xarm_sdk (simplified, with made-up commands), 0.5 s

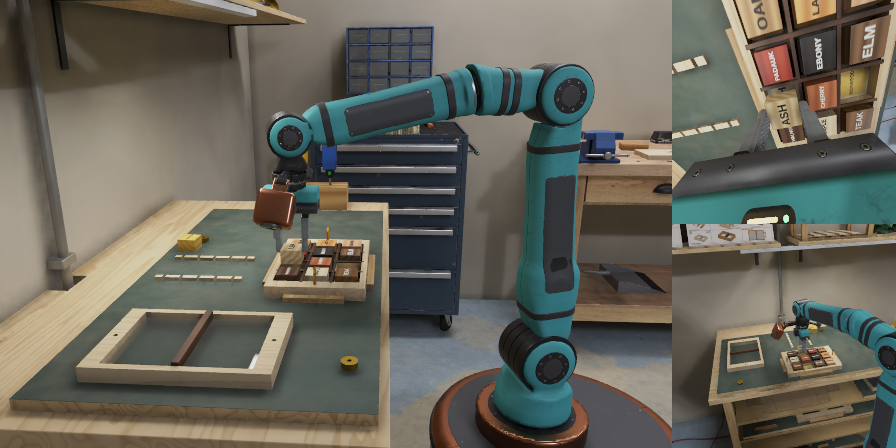R 610 135 87, 0 0 -100, -100 2 0, 41. Base. Camera 443 1218 466, 7 -95 -29, -100 -7 -1
arm.set_servo_cartesian([609.5, 134.7, 86.8, 179.9, -0.1, -91.2])
arm.set_gripper_position(320)
base.move(0.0, 0.0, 0.0)

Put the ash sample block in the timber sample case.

arm.set_servo_cartesian([609.3, 134.7, 58.1, 180.0, -0.1, -91.3])
arm.set_gripper_position(298)
